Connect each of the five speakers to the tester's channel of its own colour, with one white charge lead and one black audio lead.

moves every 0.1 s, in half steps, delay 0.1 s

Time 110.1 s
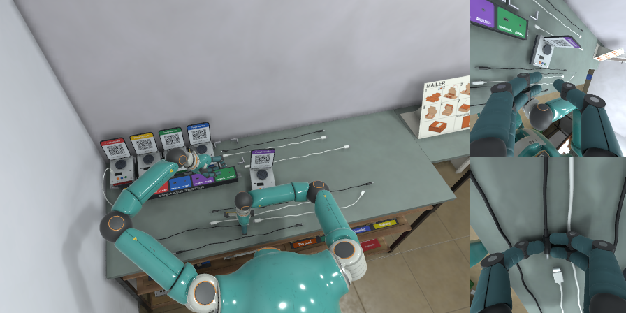C553 R506846411500600500492500600006t500487628i512510630m488510630e580785419 L482771438560572533566431529017t500518645i512483647m488483647e410728354

R462444515506494512500 L460508501
R455442523509490524500 L454510503
R453446529511486528500t500504498m500496499 L452510505
R449450531511484530500 L450510503
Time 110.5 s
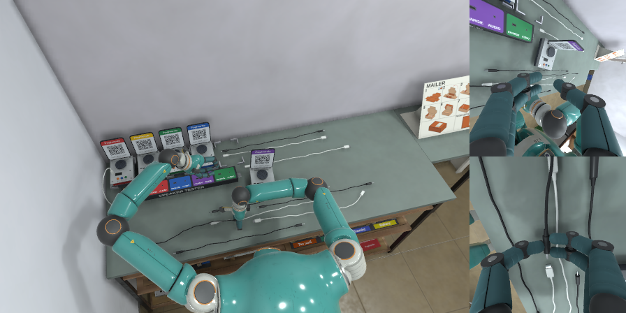C553 R499835414490599504488495599006t500487629i512510630m488510630e578781420 L474773439561572533566431529017t500518645i512483647m488483647e408730352

R447452531513486530500 L448512503
R445454532515486528500 L448512503498500498500e492508490
R445456534515486528500 L450512503
R445458534515486528500 L452512503500500500500
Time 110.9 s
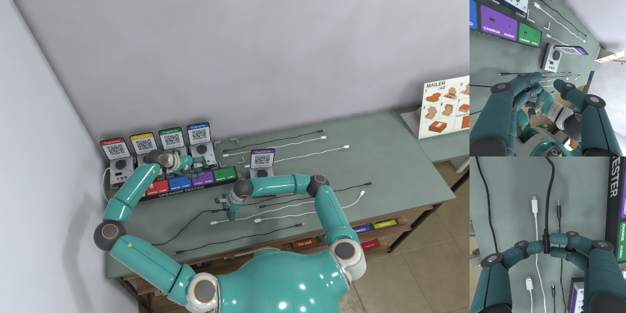C553 R487824422468594511479481596006t500487629i512510630m488509630e579778421 L463775440561572533566431529017t500518645i512483647m488483647e405733349

R445460536517486528500 L452512503
R443462536517488528500 L450514501
R443462536517488528500 L450514501
R443464536519488529500 L450516501
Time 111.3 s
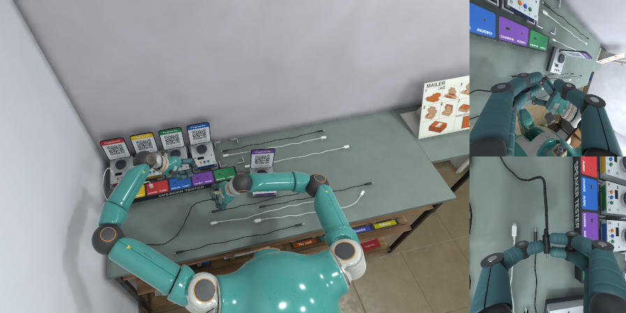C553 R472814431445581519476463590006t500487629i512510630m488509630e578777421 L451778440561572533566431529017t500518645i512483647m488483647e403736347

R443466536519490529500 L452516501
R441466536519490529500 L452518499
R441464538521490527500 L452522497
R443466538521490525500 L458524493
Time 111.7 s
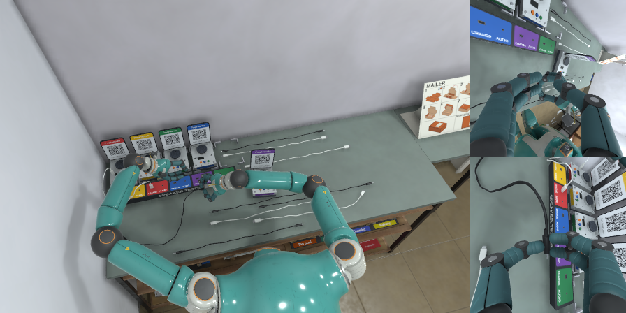C553 R461806438430567524478447582006t500487629i512510630m488510630e575779420 L442781440561572533566431529017t500518645i512483647m488483647e402738346

R451472533513494518500 L476522491
R463480523506498508500 L496520492e498496494
R480488513e480498493 L502512494e500496496
hold
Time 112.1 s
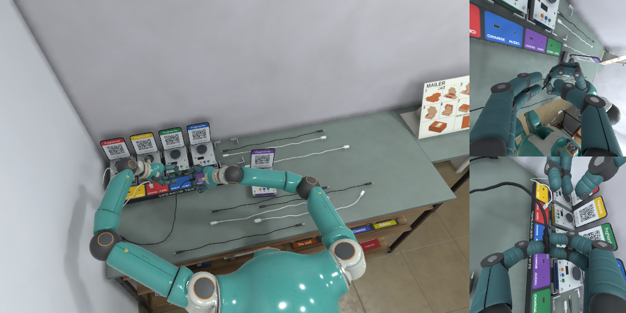C553 R450800446421555527481436575006t500487629i512510630m488510630e569778419 L436786438561572533566431529017t500518645i512483647m488483647e401740345

hold
L502500500
Rt500505498i500496499m500495497
L500500500
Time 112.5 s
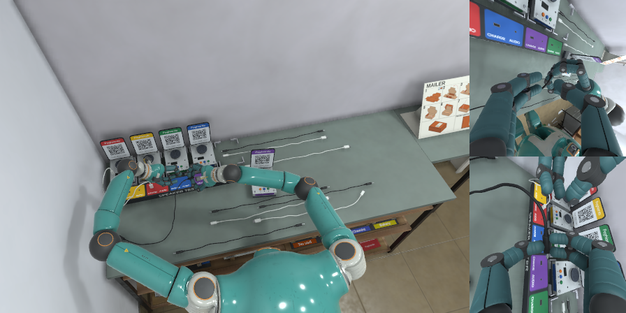C553 R449799446421555527481436575006t500487629i512510630m488510630e568779419 L436787438561572533566431529017t500518645i512483647m488483647e401740344

L502502502500502502500
L520512517506508512500
R500500500 L535520531509514524500
L535518527511518530500
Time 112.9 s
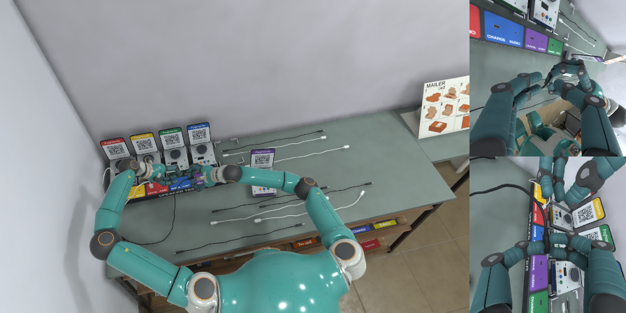C553 R449799446421555527481436574006t500487629i512510630m488509630e568779419 L439789440558575533571434525017t500518645i512483647m488483647e403739348

L526512511511518530500
L516512492511516526500
L517512482507512520500
L517514482504506510500
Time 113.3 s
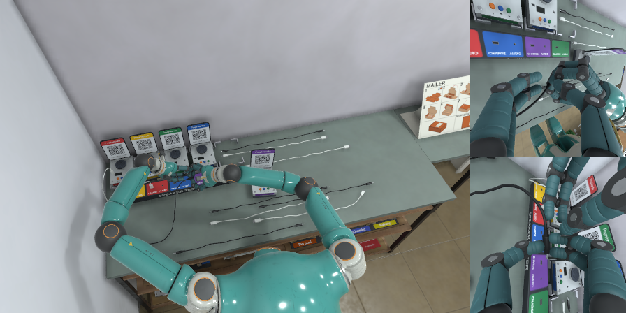C553 R449799446421555527482436575006t500487629i512510631m488509630e568779419 L443791442546582533585448511017t500518645i512483647m488483647e404737350

L516512486
L512510492
R500500500 L506506498
hold
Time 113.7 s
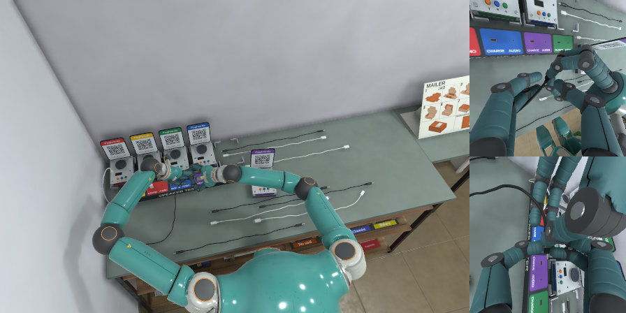C553 R449799446421555527481436575006t500487629i512510631m488509630e568779419 L447794439543584533587452508017t500518645i512483647m488483647e403737348

hold
Lt500496500i500504500m500505500
Li500505500m500506500
Lt500495500
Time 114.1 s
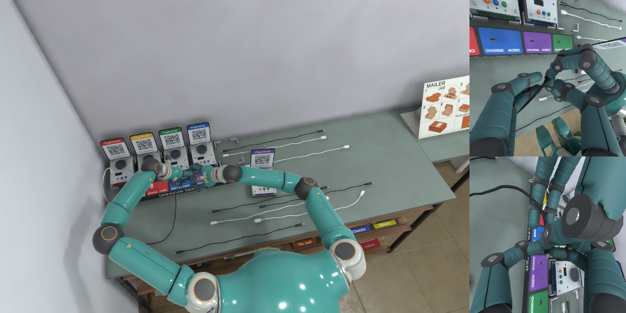C553 R449799446421555527481436575006t500487629i512510631m488509630e568779419 L447794439543584533587452508015t500517645i512484647m488485647e404737348

Lt500495500i500505500m500506499
Lt500496500i500505500m500506499
Lt500496500i500505500m500506500
L502500500t500496500i500501500m500505500
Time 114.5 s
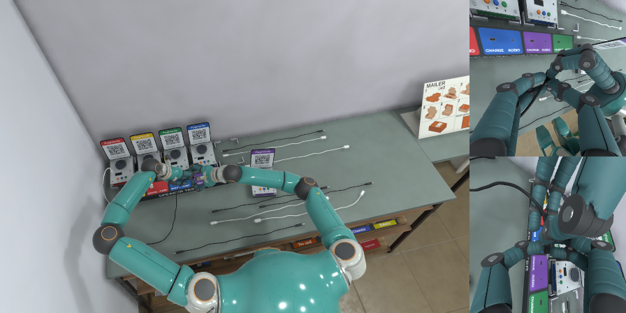C553 R449799446421555527481436575006t500487629i512510631m488509630e568779419 L447794439543584533587452508003t500511645i512490647m488491646e404737348

Lt500496500m500505500
Lt500496500m500506499
Lt500495500m500505500
Lt500495500m500504500
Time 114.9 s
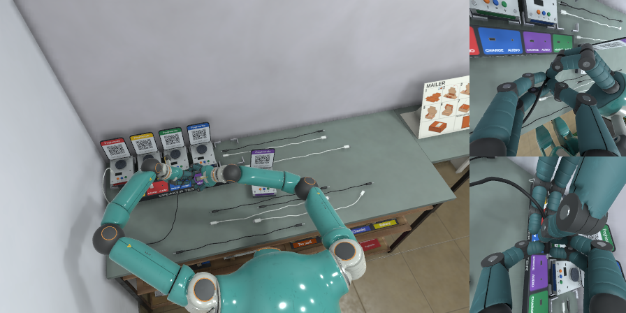C553 R449799446421555527482436575006t500487629i512510630m488509630e568779419 L447794439543584533587452508000t500507646i512489647m488497647e404737348

Lt500496498i500505498m500503498
Lt500494497i500508498m500506497
Lt500493496i500509497m500507497
Lt500494497i500508498m500506498
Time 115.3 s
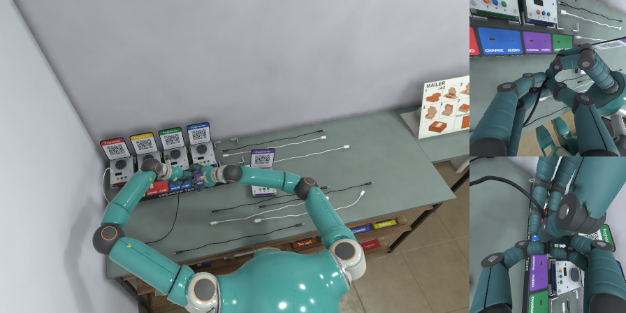C553 R449799446421555527482436575006t500487629i512509630m488509630e568779419 L447794439543584533587452508000t500506646i512490647m488497647e404737348

hold
Lt500493497
Lt500492496i500508497m500506497
Ri500496498m500496498 Lt500491496i500509497m500507497
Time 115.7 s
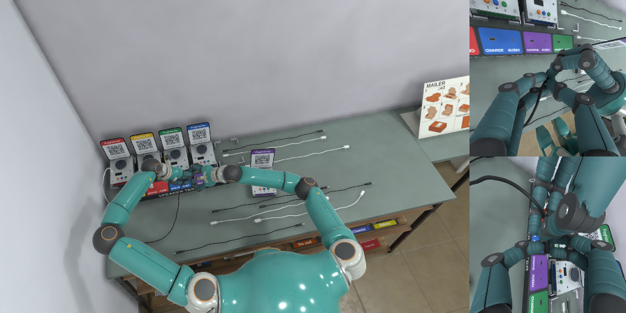C553 R449799446421555527482436575006t500487629i512509630m488509630e568779419 L447794439543584533587452508000t500506646i512491647m488498647e404737348

Lt500490495i500509496m500508496
Lt500489495i500510496
Li500511496m500509496
Li500510496m500508496
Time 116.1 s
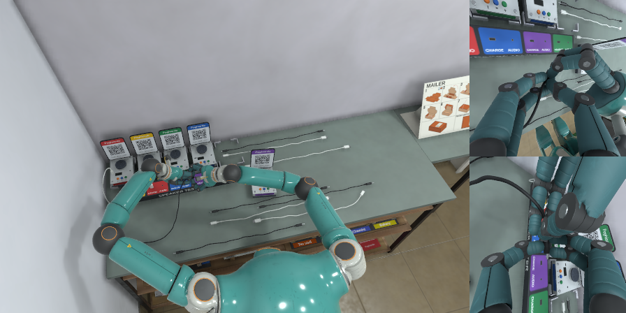C553 R449799446421555527482436575005t500487629i512509630m488509630e568779419 L447794439543584533587452508000t500505645i512491647m488499646e404737348

Lt500490495
Lt500488494i500511495m500509496
Lt500487493i500512495m500510495
Lt500485492i500513494m500511494
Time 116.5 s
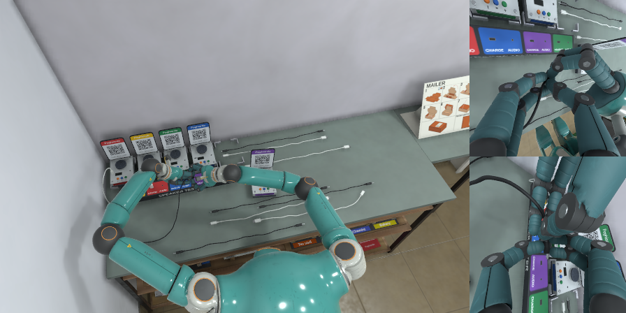C553 R449799446421555527482436575005t500487629i512509630m488509630e568779419 L447794439543584533587452508000t500505645i512491647m488499646e404737348

Lt500484492i500514494m500512494
Ri500497499 Lt500484491i500515493
Lt500483491m500513493
Lt500483490i500516493
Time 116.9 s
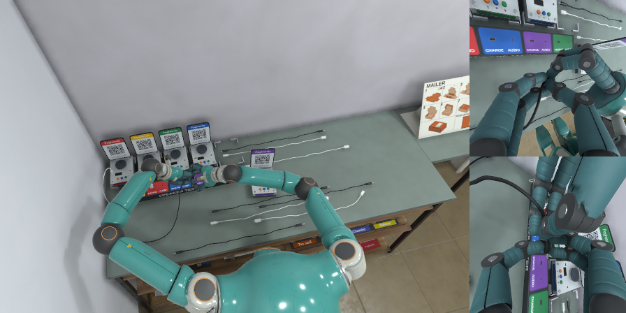C553 R449799446421555527482436575005t500487629i512509630m488509630e568779419 L447794439543584533587452508000t500504645i512491647m488499646e404737348

Lt500482490m500514493
Lt500483491m500513493
Lt500488494i500512495m500510496
Lt500492496i500509496m500507497
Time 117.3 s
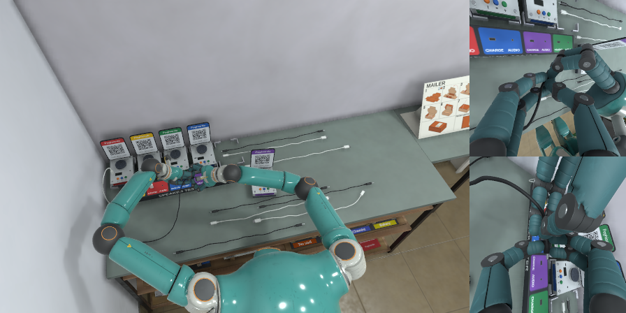C553 R449799446421555527482436575005t500487629i512509630m488509630e568779419 L447794439543584533587452508000t500504645i512491647m488500646e404737348

Lt500496498i500506498m500503499
Rt500502499i500499500m500498500
Rt500499500i500501500m500501500 Lt500494497i500507497m500505497
Rt500498500i500502500m500502500 Lt500492497i500508497m500506497
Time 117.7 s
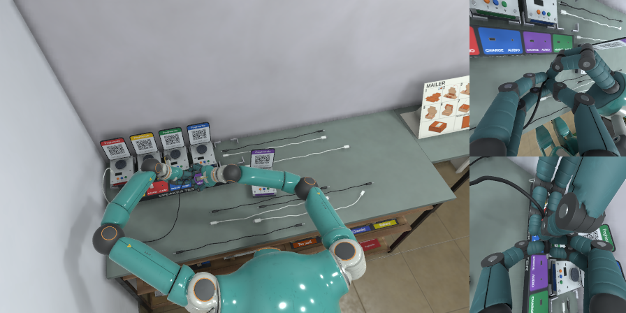C553 R449799446421555527482436575006t500486630i512509630m488510631e568779419 L447794439543584533587452508000t500505645i512491647m488499647e404737348

Rt500497499i500503500m500503499 Lt500492496
Rt500496499i500504500m500504499 Lt500491496i500509497m500507497
Rt500493500i500510501m500509500 Lt500490495i500510496m500508496
Rt500495501i500512502 Li500509496
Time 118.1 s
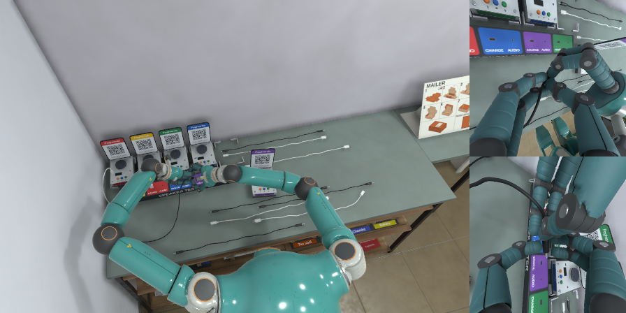C553 R449799446421555527482436575012t500483629i512511629m488513630e568779419 L447794439543584533587452508000t500505645i512491647m488499646e404737348

Ri500513502
Rt500499500i500507501 Lm500507497
Ri500501500 Lt500491496
Ri500498500
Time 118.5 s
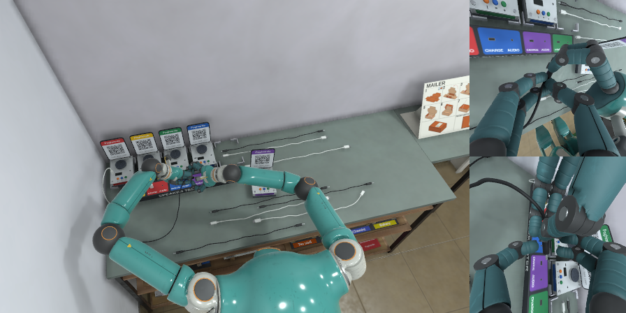C553 R449799446421555527481436575026t500478630i512524631m488520630e568779419 L447794439543584533587452508000t500505645i512492647m488499646e404737349

Ri500497500
hold
hold
R512504506
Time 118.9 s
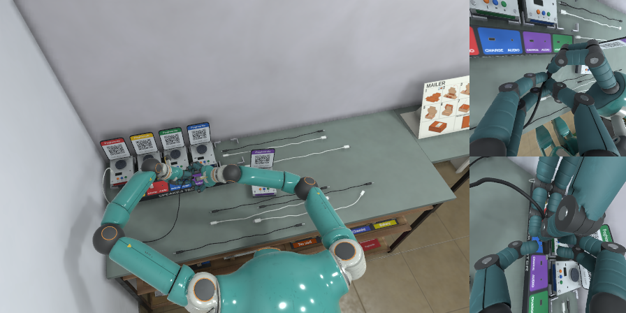C553 R449799446421555527481436575025t500478629i512521631m488520630e568779419 L447794439543584533587452508000t500505645i512492647m488499646e404737349

R524508511500500502500
R532508511496502508500
R532504507492504512500 L500496500
R530502501490504514500 L494480496
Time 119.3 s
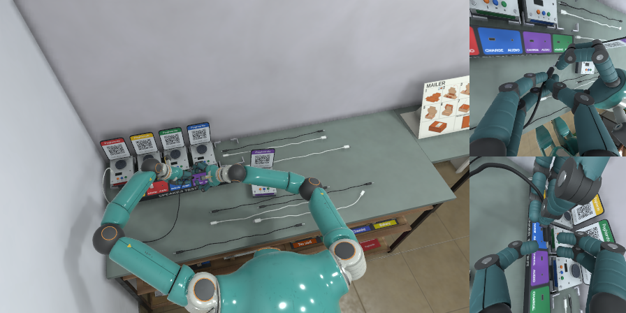C553 R454800448419552527485437576025t500478629i512521631m488520630e573781419 L447794439543584533587452508000t500505645i512492647m488499646e404737349

R526500495488504514500t500496500i500504500m500505500 L490458494
R522496489488504516500t500494500i500506500m500507500 L482432487e503474480
R520492485488502516500t500494500i500506500 L475410481
R517490482490502514500 L469402477
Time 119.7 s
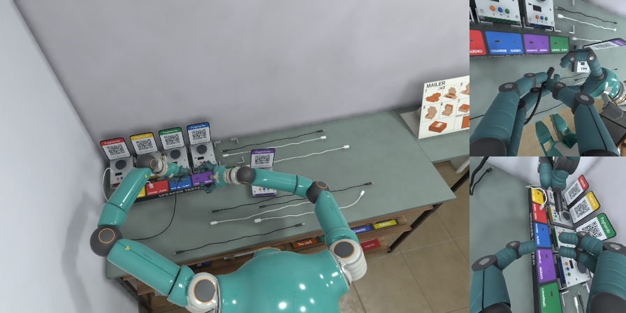C553 R460800446414545525494443582033t500474629i512524631m488524630e581786419 L444783437543584533587452508000t500505645i512492647m488499646e403734346

R513490478490502514500 L467406475
R509488478488502516500 L463408475
R507488478488502516500 L463408473
R505486476488502514500 L459408469506500500500
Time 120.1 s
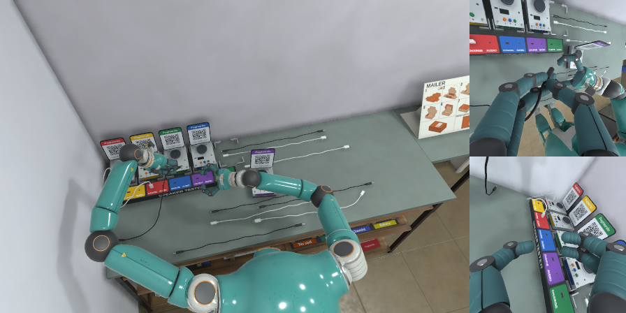C553 R463797441410537523502451587038t500472629i512527631m488527630e587793416 L435759431544584533587452508000t500505645i512492647m488499646e403728339

R503488474488502514500 L459410467512500498500e497480464
R499488476488502514500 L457412467518500495500
R499486476488502514500 L457412469522502493500
R497486476488500514500 L459414469524502495500
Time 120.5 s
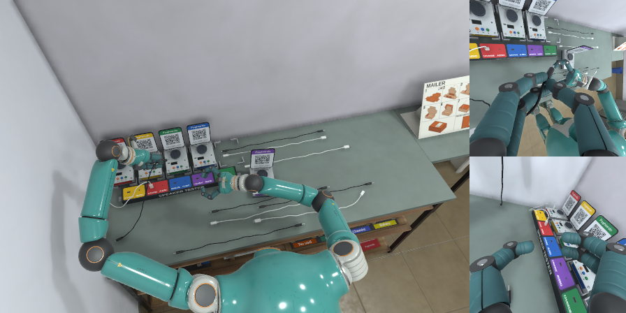C553 R463794436407530521507459591038t500472629i512527631m488527630e588798414 L427742424546578542586449502000t500505645i512492647m488499646e402725333

R497488476486500514500 L461412469526500495500
R495488478488500514500 L463408471526500495500
R495486478488500514500 L467406473526500495500
R493486478486500514500 L475404479526500497500
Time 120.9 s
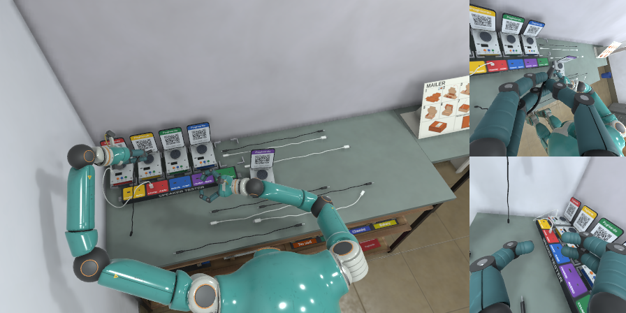C553 R462791430404521518511470595038t500472629i512527631m488527630e587805410 L418719417549565558584446490000t500505645i512492647m488499646e401725325

R493488478486500514500 L478404485526500497500
R491488478488498514500 L488400492526500497500e512476502
R489488480488498514500 L496400496526498497500
R487488480488498514500 L506398502526498497500t500490495i500510496m500508496
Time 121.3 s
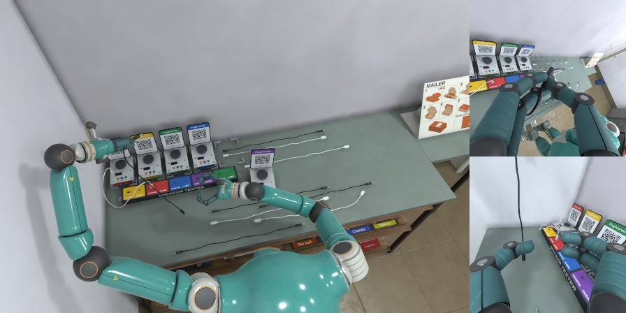C553 R459788426402513515513481597038t500472629i512527631m488527630e584809407 L415696415550551570582447479000t500505645i512492647m488499646e403720325

R485490480486498514500 L512402510526498497500t500488493i500511495m500510495
R482488483486498514500 L520402517526496497500t500489495i500510496m500509496
R482490485488498512500 L527406521526496497500t500490495m500508496
R478492485488498512500 L535408525526496499500t500488494i500511495m500509495
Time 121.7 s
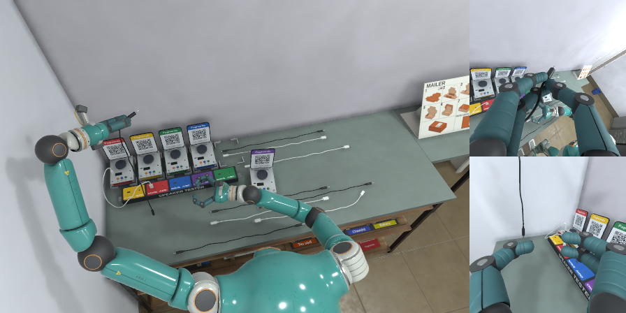C553 R456786422401506513513491599038t500472629i512527631m488527630e581813404 L418677418550537578582449472000t500504645i512492647m488499646e406715329

R476494487488498512500 L537412527526496499500t500486492i500513494m500511494
R476496493492498508500 L533430525522496499500t500484491i500514493m500512493
R478498495496498504500 L523454519516496498500t500482490i500516493m500514493
R484498498 L514476508t500481489i500517492m500515492e508490498
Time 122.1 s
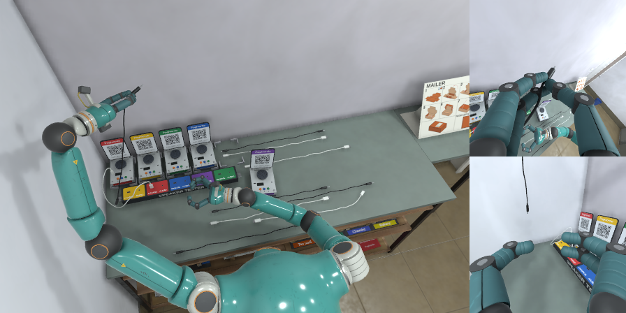C553 R451784420401500511511500599038t500472629i512527631m488527630e576815401 L426659423548522585582454466000t500504645i512492647m488500646e413709336

L504492502t500483491i500515493m500513494
L500498500502500500500t500489494i500511495m500508496
Lt500492496i500509496m500506497
hold
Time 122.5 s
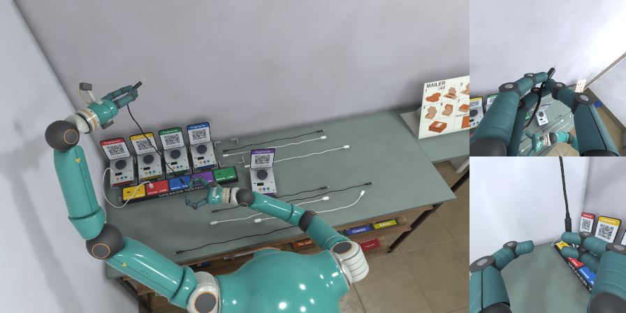C553 R450784420401500511511500599038t500472629i512527631m488527630e575815401 L426658424548520586582455465000t500504645i512492647m488500646e413708335

hold
hold
hold
hold
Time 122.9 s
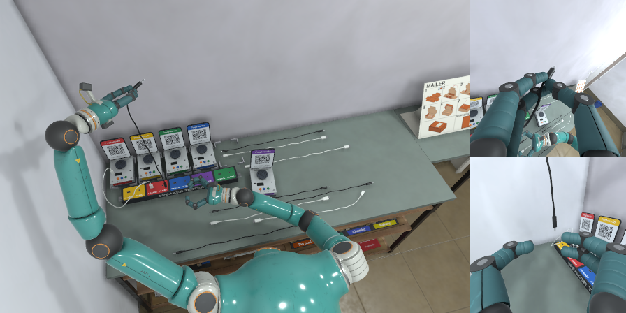C553 R450784420401500511511500599038t500472629i512527631m488527630e575815401 L426658424548520586582455465000t500504645i512492647m488499646e413708335

hold
hold
hold
hold
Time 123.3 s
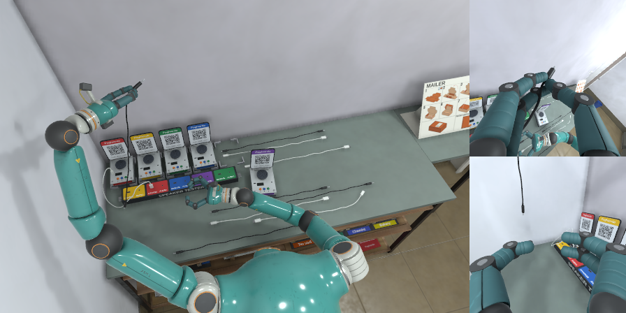C553 R450784420401500511511500599038t500472629i512527631m488527630e575815401 L426658424548520586582455465000t500504645i512492647m488499646e413708335

hold
hold
hold
hold
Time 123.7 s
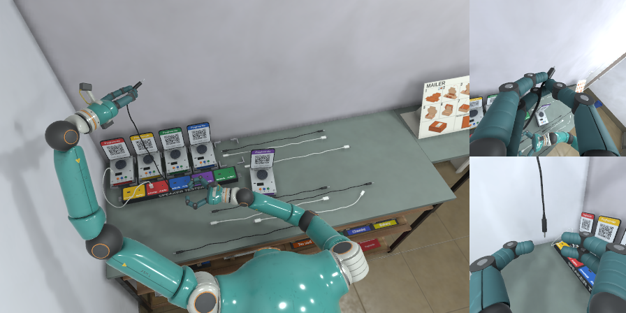C553 R450784420401500511511500599038t500472629i512527631m488527630e575815401 L426658424548520586582455465000t500504645i512492647m488499646e413708335

hold
hold
hold
hold
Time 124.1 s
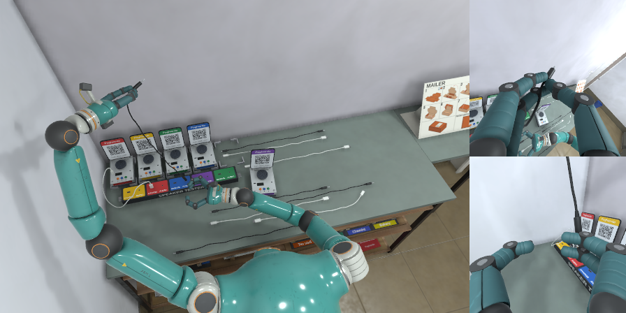C553 R450784420401500511511500599038t500472629i512527631m488527630e575815401 L426658424548520586582455465000t500504645i512492647m488499646e413708335

hold
hold
hold
hold
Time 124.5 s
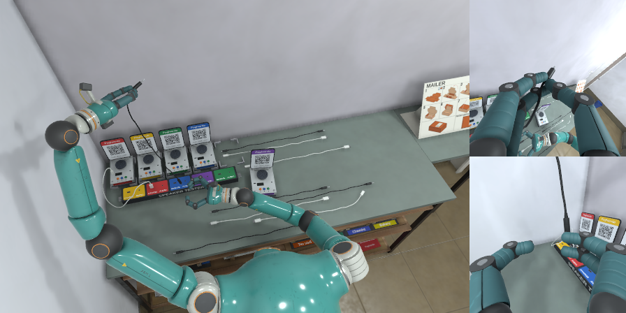C553 R450784420401500511511500599038t500472629i512527631m488527630e575815401 L426658424548520586582455465000t500504645i512492647m488499646e413708335

hold
hold
hold
hold
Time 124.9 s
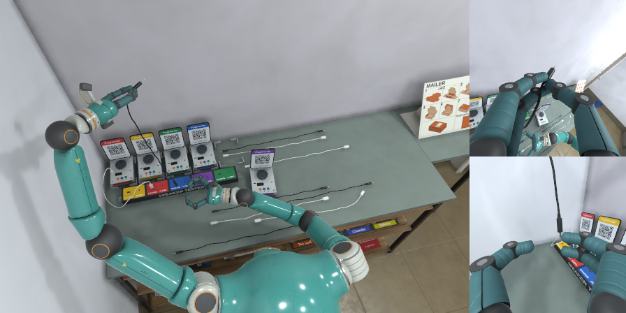C553 R450784420401500511511500599038t500472629i512527631m488527630e575815401 L426658424548520586582455465000t500504645i512492647m488499646e413708335

hold
hold
hold
hold
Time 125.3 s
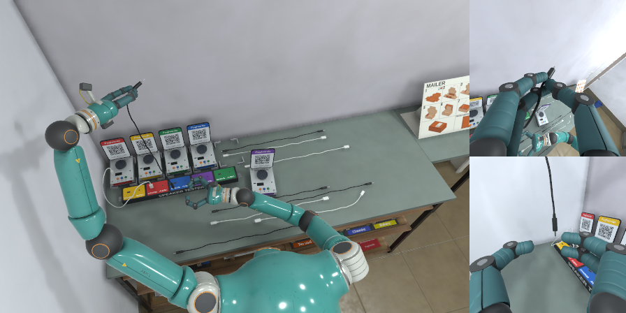C553 R450784420401500511511500599038t500472629i512527631m488527630e575815401 L426658424548520586582455465000t500504645i512492647m488499646e413708335

hold
hold
hold
hold
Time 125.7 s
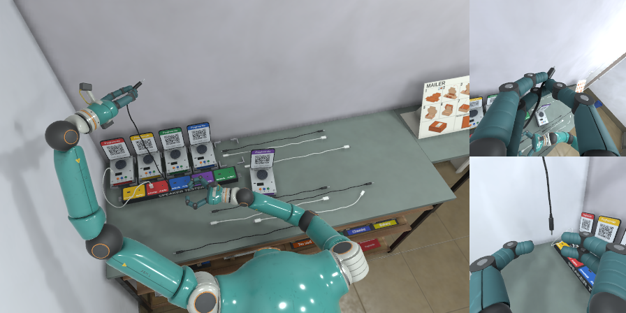C553 R450784420401500511511500599038t500472629i512527631m488527630e575815401 L426658424548520586582455465000t500504645i512492647m488499646e413708335

hold
hold
hold
hold
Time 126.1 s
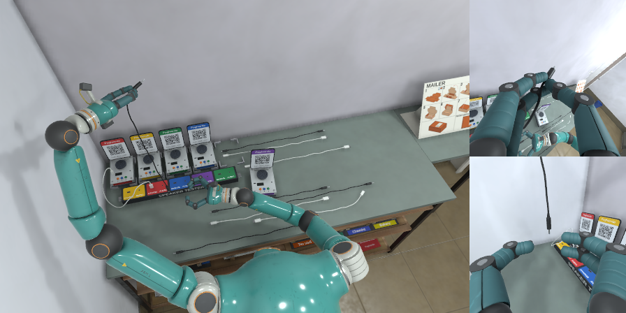C553 R450784420401500511511500599038t500472629i512527631m488527630e575815401 L426658424548520586582455465000t500504645i512492647m488499646e413708335

hold
hold
hold
hold
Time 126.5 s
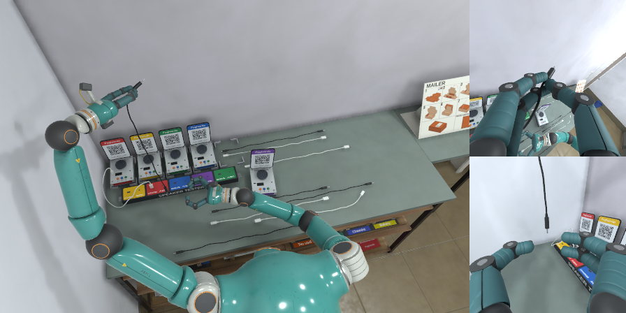C553 R450784420401500511511500599038t500472629i512527631m488527630e575815401 L426658424548520586582455465000t500504645i512492647m488499646e413708335

hold
R476498505
R452496511500500498500
R440496512
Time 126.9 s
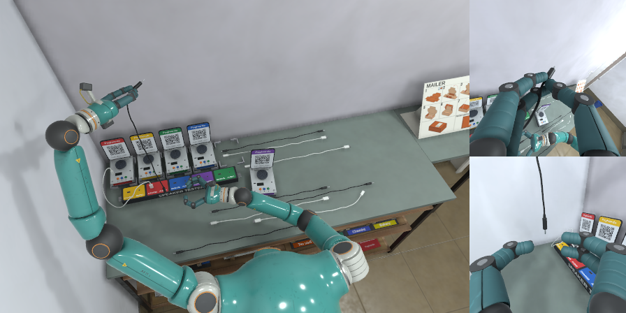C553 R446784421401500511511500599038t500472629i512527631m488527630e573814401 L427658424548520586582455465000t500504645i512492647m488499646e413708335

R444496512
R468498507
hold
R500500500
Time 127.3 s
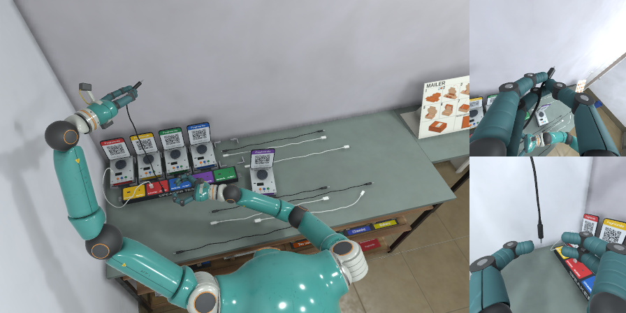C553 R437783423401500511511500599038t500472629i512527631m488527630e564809403 L426658424548520586582455465000t500504645i512492647m488499646e413708335

hold
hold
hold
hold
